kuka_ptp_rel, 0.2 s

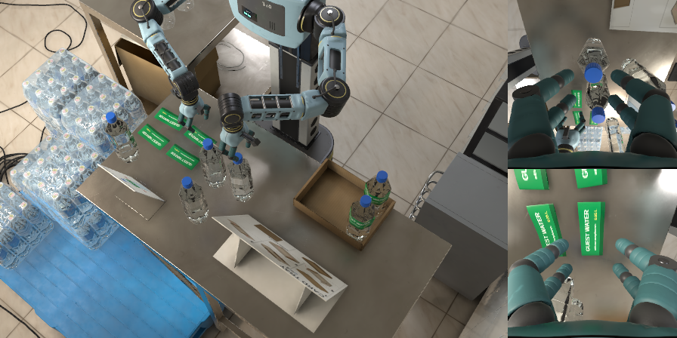R joints 72 28 -91 97 73 -82 -107, 443 -68 122, 0 0 -100, -100 5 0, 55, tips 18 -36 131, 19 36 131, -19 36 131, -19 -36 131. L joints 88 40 -74 84 -93 105 43, 533 210 324, -1 0 -100, 100 -1 -1, 43, tips 19 30 131, 19 -30 131, -19 -30 131, -19 30 131. Torso joints 843. Base. Camera 1164 836 1840, -35 -31 -88, -59 80 -5

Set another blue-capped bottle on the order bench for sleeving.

R: GRIP(55.7)
L: PTP_REL {A1 -1.51, A2 0.31, A3 -0.62, A4 0.49, A5 -0.87, A6 -1.71, A7 -0.03}
L: GRIP(26.0)
L: SET_thumb({thumb_x 0.0, thumb_y -8.2, thumb_z -1.0})
L: SET_index({index_x 0.0, index_y 13.3, index_z -2.0})
L: SET_middle({middle_x 0.0, middle_y 12.3, middle_z -2.0})
L: SET_ring({ring_x 0.0, ring_y -12.3, ring_z -2.0})
